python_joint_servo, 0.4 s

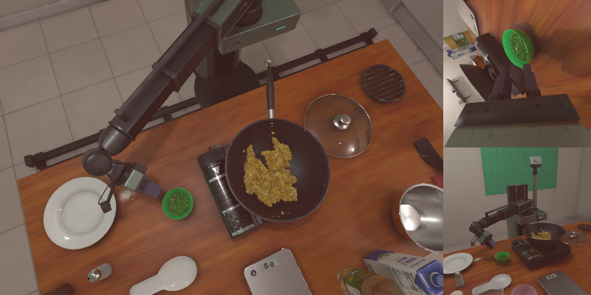R joints 57 188 177 48 -95 -5, 573 -551 105, 56 48 -67, -51 -44 -74, 25. Torso joints 507. Camera 728 -420 840, -25 15 -96, 41 91 4
arm.servo_j([0.990, 0.188, 0.177, 0.833, -1.664, -0.088])
arm.gripper.move(0.025)
torso.move(0.507)

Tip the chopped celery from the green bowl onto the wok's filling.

torso.move(0.497)
